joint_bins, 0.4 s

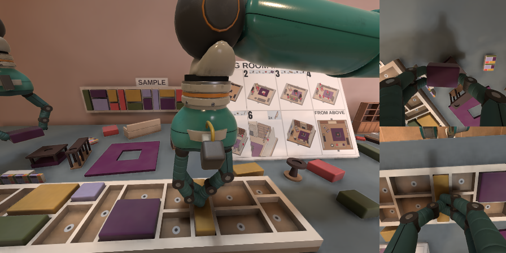R joints 82 43 -67 120 75 -94 8, 365 -58 50, 1 0 -100, 10 99 0, 0, tips 0 -3 143, 12 3 145, -12 2 145. L joints 104 68 -97 70 -73 75 -17, 587 367 105, 1 0 -100, 79 -61 1, 52, tips 0 35 145, 12 -34 147, -12 -34 146. Torso joints 446. Base. Camera 196 -14 228, 93 -14 -33, -15 -99 0

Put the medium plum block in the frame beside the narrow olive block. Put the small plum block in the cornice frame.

134 131 135 134 138 122 132 0 128 119 131 128 136 131 128 137 131 129 129 128 130 128 128 129 76 128 128 128 128 128 128 128 128 128 128 128 128 128
